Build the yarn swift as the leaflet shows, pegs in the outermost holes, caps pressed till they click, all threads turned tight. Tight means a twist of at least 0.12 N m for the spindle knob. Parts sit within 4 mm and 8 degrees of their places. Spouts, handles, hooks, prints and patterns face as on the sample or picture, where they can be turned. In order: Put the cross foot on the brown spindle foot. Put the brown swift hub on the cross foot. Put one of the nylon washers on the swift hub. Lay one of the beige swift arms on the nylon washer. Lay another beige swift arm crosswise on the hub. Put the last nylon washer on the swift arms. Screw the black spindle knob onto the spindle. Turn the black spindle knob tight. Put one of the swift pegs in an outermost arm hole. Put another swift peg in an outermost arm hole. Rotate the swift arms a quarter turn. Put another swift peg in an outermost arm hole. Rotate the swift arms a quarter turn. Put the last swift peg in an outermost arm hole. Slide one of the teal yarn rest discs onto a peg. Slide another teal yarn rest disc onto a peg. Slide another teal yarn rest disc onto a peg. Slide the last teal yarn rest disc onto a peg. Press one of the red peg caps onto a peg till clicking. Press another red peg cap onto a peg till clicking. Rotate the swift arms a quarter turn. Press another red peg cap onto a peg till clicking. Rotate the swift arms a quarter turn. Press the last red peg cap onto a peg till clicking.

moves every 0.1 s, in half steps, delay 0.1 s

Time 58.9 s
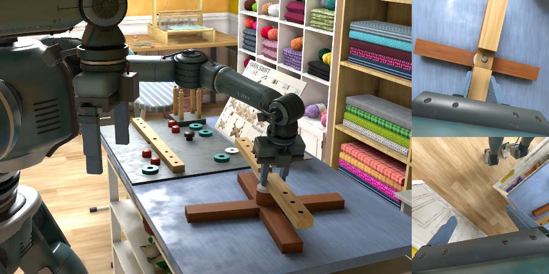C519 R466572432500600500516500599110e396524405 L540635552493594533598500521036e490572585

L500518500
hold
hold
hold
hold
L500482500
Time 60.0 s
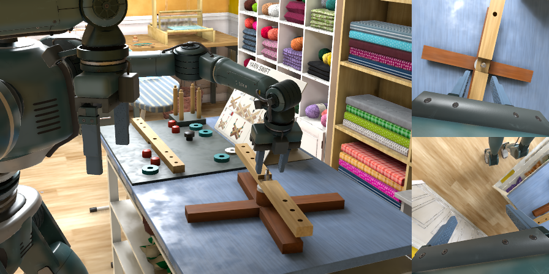C519 R466572432500600500516500599110e396524405 L536623559494595532598499521046e488565596

L448490589494500500500
L447504594494502500505
L445512592494502501500
L444516590494500501500e445500594
L442516591496500501500
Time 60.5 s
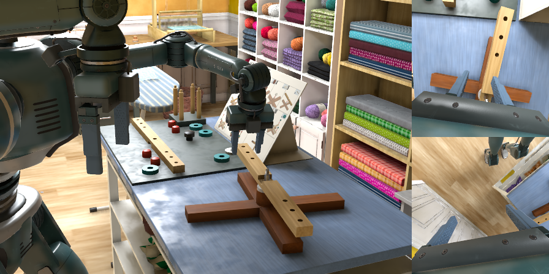C519 R466572432500600500516500599110e396524405 L522624583495596526598500520051e476564625

L440516591
L440516591498500500500
L440516589
L440514589
L439514587500498500500
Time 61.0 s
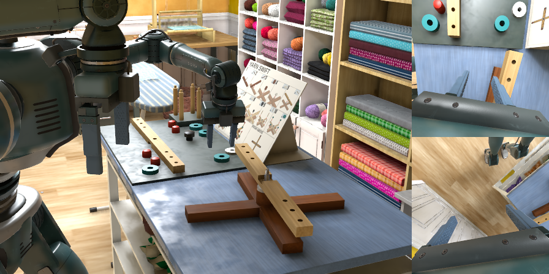C519 R466572432500600500516500599110e396524405 L507628605495597524598500520051e460566642

L439516587
L437516586500498502500
L436514588500496502500
L437514588502496501500
L437514588502496501500
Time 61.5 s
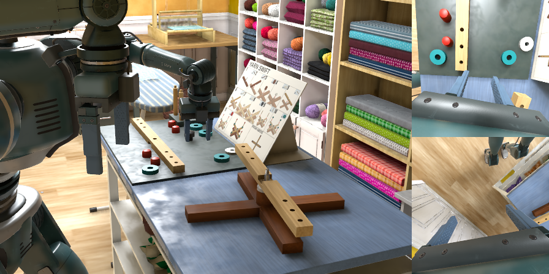C519 R466572432500600500516500599110e396524406 L490632628494597524597500522051e434570656

L437512586504494501500
L435512586504492501500e404514505
L433512587506492500500
L433512587507490502500
L433514587507488502500
